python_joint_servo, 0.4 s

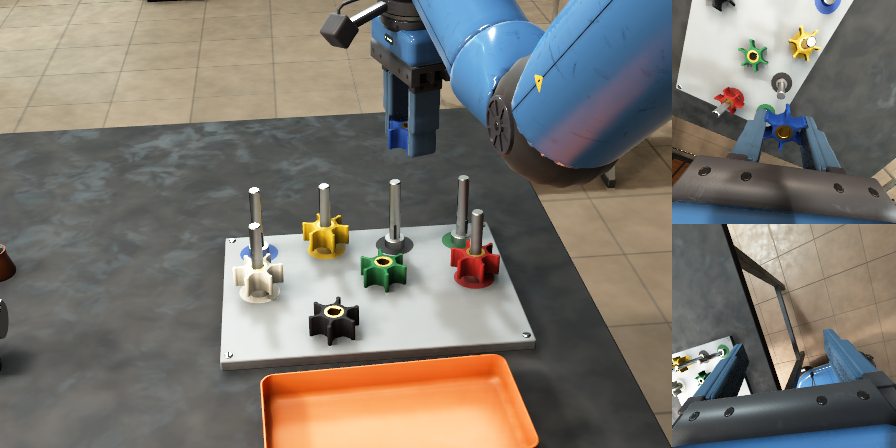R joints -20 22 100 0 -102 -144, 583 -37 171, 32 11 -94, -25 -95 -20, 94. L joints 3 36 73 0 -109 -82, 637 246 141, 0 0 -100, 98 19 0, 44. Torso joints 703. Camera -226 497 571, 84 -16 -52, -21 -98 -3
right.servo_j([-0.342, 0.380, 1.751, -0.001, -1.782, -2.511])
right.gripper.move(0.094)
left.servo_j([0.054, 0.632, 1.269, -0.002, -1.898, -1.439])
left.gripper.move(0.044)
torso.move(0.703)

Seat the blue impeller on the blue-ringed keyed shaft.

left.servo_j([0.120, 0.648, 1.240, -0.002, -1.887, -0.856])
left.gripper.move(0.034)
